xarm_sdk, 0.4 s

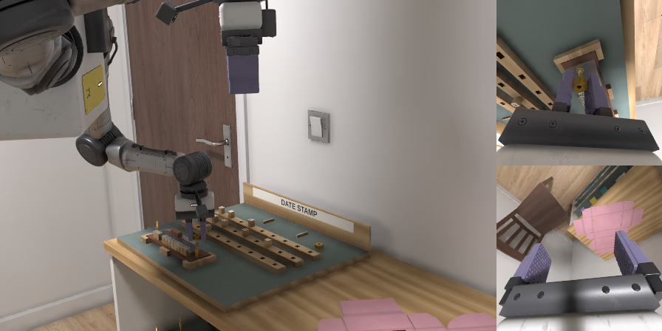R 365 -367 1401, 0 0 -100, 0 100 0, 94. L 257 256 936, 0 0 -100, -100 -2 0, 20. Base. Camera 332 -1241 1513, 4 96 -26, 100 -5 -4
right.set_servo_cartesian([364.6, -367.3, 1400.5, 180.0, 0.0, 180.0])
right.set_gripper_position(850)
left.set_servo_cartesian([257.3, 256.2, 936.0, -179.9, -0.2, -89.1])
left.set_gripper_position(185)
base.move(0.0, 0.0, 0.0)

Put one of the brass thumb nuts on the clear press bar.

right.set_servo_cartesian([364.6, -367.2, 1400.5, 180.0, 0.0, 180.0])
left.set_servo_cartesian([256.3, 256.9, 933.8, -180.1, -0.2, -88.3])
left.set_gripper_position(2)
base.move(0.0, -0.1, 0.0)
